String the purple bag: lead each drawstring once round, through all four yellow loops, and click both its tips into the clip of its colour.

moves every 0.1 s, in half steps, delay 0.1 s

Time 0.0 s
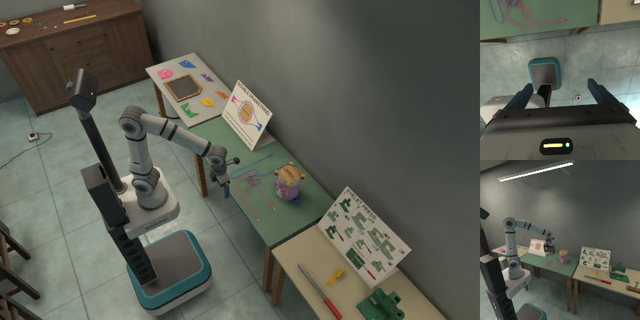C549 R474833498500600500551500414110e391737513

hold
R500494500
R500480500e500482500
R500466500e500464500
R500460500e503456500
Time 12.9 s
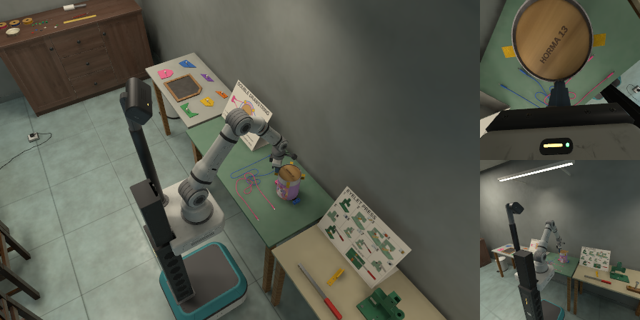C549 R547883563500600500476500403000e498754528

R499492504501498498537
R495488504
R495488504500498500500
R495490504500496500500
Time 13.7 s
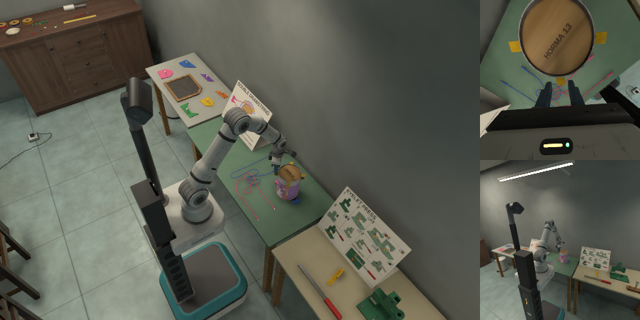C549 R546880565500600500479500402036e495752528

hold
R500514497
R500526497
R500534497
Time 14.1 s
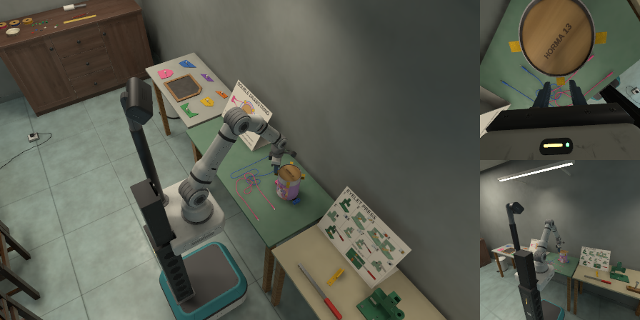C549 R546880565500600500479500402037e496752528

R500530500
R498520499
R500510500
hold
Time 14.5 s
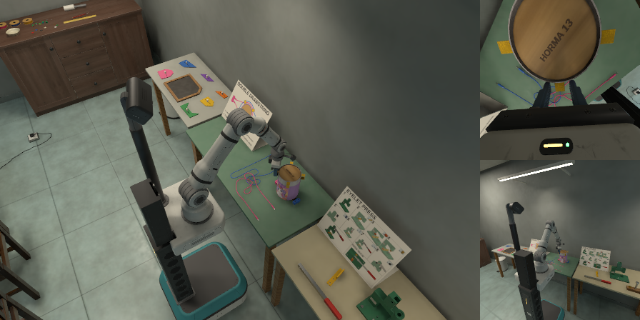C549 R546887564500600500479500402037e499755530

hold
R500500500500500500463
hold
hold
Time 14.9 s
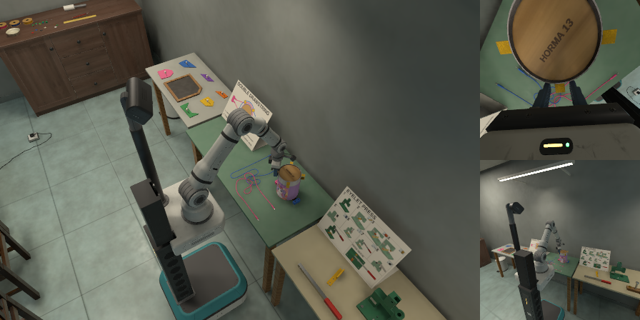C549 R546887564500600500479500402033e499756530

hold
R498498499
hold
hold
hold
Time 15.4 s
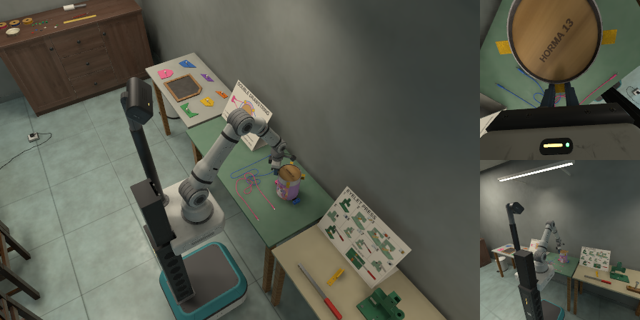C549 R546887564500600500479500402018e499756530

R499498484500480500500
R496498470500458500500
R499498463501448498500
R501498464500448500500
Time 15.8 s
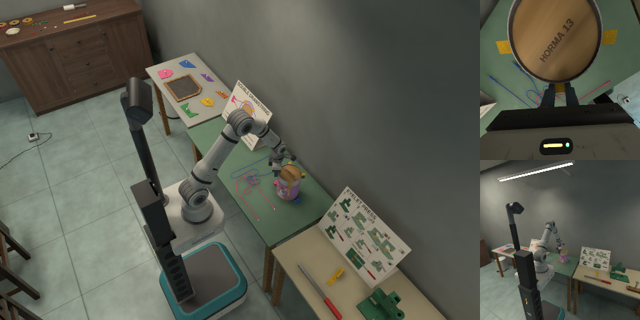C549 R546887561500600500497500400018e499755529

R505498465500448500500
R508498464500448500500
R511498464500448500500
R514498466500448500500
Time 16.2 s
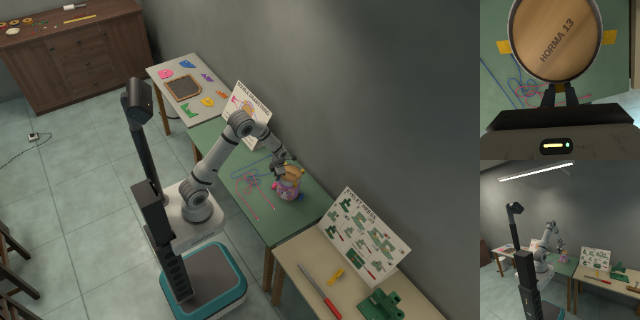C549 R547887553500600500534500406018e500754525

R518498468498448499500
R519498469498448499500
R521498471498448499500
R524498473498448499500
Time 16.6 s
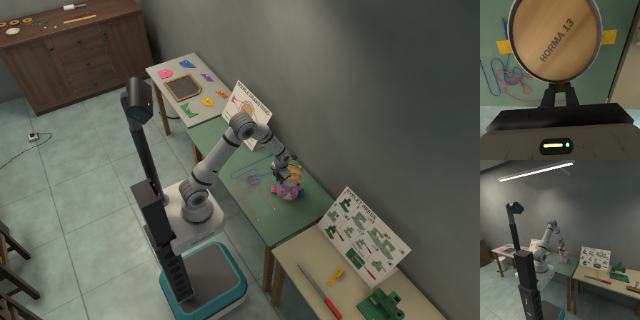C549 R551887547500600501566500424018e501753521

R526498477498448499500
R529498479498448499500
R528498481498448499500
R528498481498448499500
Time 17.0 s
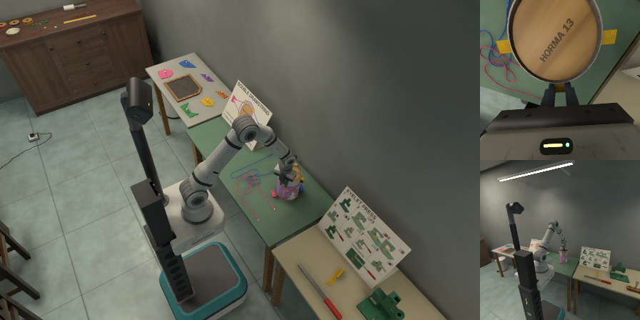C549 R557887543500600501588500453018e504755518

R526498484498446499500
R524498487498446499500
R521498491500448497500
R520498492500448497500
